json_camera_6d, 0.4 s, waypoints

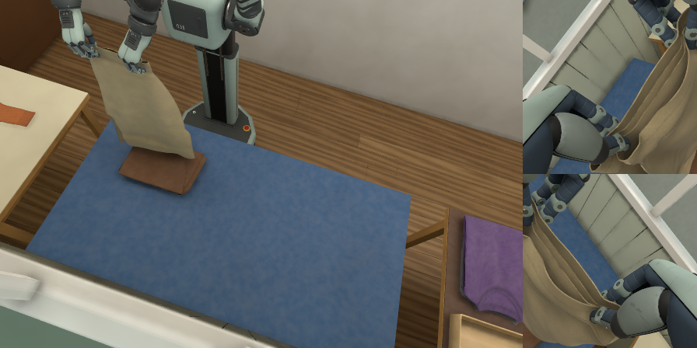R -460 -337 846, 9 32 94, -7 95 -31, 0, tips 13 31 104, 18 43 106, 4 43 106, -11 39 102. L -343 -298 839, -14 24 96, 53 -80 28, 0, tips 13 -30 105, 18 -42 106, 4 -42 106, -11 -39 102. Base. Camera 1175, 7 -42 -91
{"right": {"position": [-0.460, -0.337, 0.846], "rotation": [0.993, 0.043, -0.106, -0.074, 0.948, -0.311], "gripper": 0.000, "thumb": [0.013, 0.031, 0.104], "index": [0.018, 0.043, 0.106], "middle": [0.004, 0.043, 0.106], "ring": [-0.011, 0.039, 0.102]}, "left": {"position": [-0.343, -0.298, 0.839], "rotation": [-0.836, -0.548, 0.019, 0.531, -0.800, 0.278], "gripper": 0.000, "thumb": [0.013, -0.030, 0.105], "index": [0.018, -0.042, 0.106], "middle": [0.004, -0.042, 0.106], "ring": [-0.011, -0.039, 0.102]}, "base": [0.000, 0.000, 0.000]}

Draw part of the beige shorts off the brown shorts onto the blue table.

{"right": {"position": [-0.448, -0.376, 0.853], "rotation": [0.994, 0.042, -0.103, -0.073, 0.946, -0.316], "gripper": 0.000, "thumb": [0.018, 0.071, 0.080], "index": [0.015, 0.016, 0.091], "middle": [0.004, 0.029, 0.098], "ring": [-0.011, 0.038, 0.102]}, "left": {"position": [-0.330, -0.337, 0.846], "rotation": [-0.836, -0.549, 0.022, 0.531, -0.798, 0.285], "gripper": 0.000, "thumb": [0.019, -0.071, 0.079], "index": [0.015, -0.018, 0.091], "middle": [0.004, -0.028, 0.098], "ring": [-0.011, -0.039, 0.102]}, "base": [0.000, 0.000, 0.000]}
